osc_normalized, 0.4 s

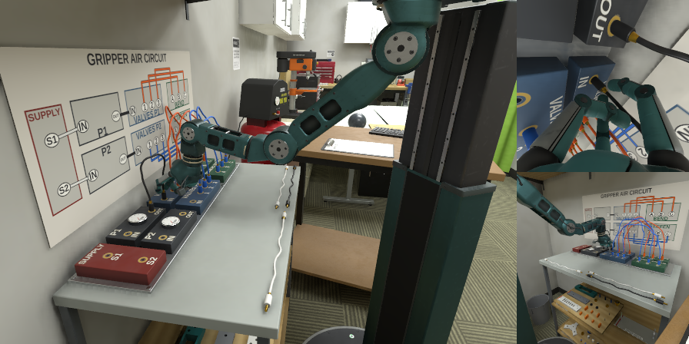R 591 -378 932, 58 -46 -67, 50 -45 74, 27, tips 0 29 106, 15 9 152, -16 9 152. Base. Camera 588 579 1350, -29 -89 -36, -95 31 0

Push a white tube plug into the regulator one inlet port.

[-0.307, 0.359, 0.060, -0.213, 0.156, 0.135, 0.64, 0.000, 0.000, 0.000, 0.000, 0.000, 0.000, 0.000, 0.000, 0.000, 0.000, 0.000, 0.000]
